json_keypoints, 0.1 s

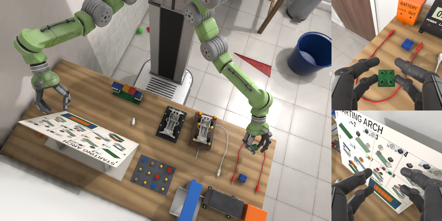R 642 -231 255, 55 42 -72, 60 -80 0, 50, tips 18 -33 147, 18 33 147, -18 33 147, -18 -33 147. L 445 623 86, 60 38 -70, 54 -84 0, 26, tips 18 21 146, 18 -21 146, -18 -23 147, -18 22 147. Base. Camera 784 248 1088, -33 -8 -94, -36 93 5
{"right": {"points": [575.9, -280.9, 341.7, 621.4, -203.1, 255.1, 663.5, -259.0, 255.2], "thumb": [18.4, -33.2, 146.8], "index": [18.4, 32.8, 146.8], "middle": [-18.4, 33.0, 146.6], "ring": [-18.4, -33.0, 146.6]}, "left": {"points": [373.3, 577.6, 170.7, 457.6, 603.9, 86.3, 433.1, 642.5, 86.3], "thumb": [18.3, 21.0, 146.2], "index": [18.4, -20.7, 146.1], "middle": [-18.4, -22.8, 146.9], "ring": [-18.4, 22.2, 147.3]}, "base": [0.0, 0.0, 0.000]}

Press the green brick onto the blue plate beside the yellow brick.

{"right": {"points": [576.0, -281.2, 341.5, 621.5, -203.3, 255.0, 663.5, -259.1, 255.0], "thumb": [18.4, -32.7, 146.7], "index": [18.4, 32.4, 146.8], "middle": [-18.4, 33.1, 146.5], "ring": [-18.4, -32.4, 146.4]}, "left": {"points": [398.3, 551.0, 199.8, 484.9, 568.3, 115.3, 464.4, 609.4, 115.2], "thumb": [18.3, 21.1, 146.8], "index": [18.4, -21.1, 146.1], "middle": [-18.4, -19.7, 146.1], "ring": [-18.4, 18.4, 146.3]}}
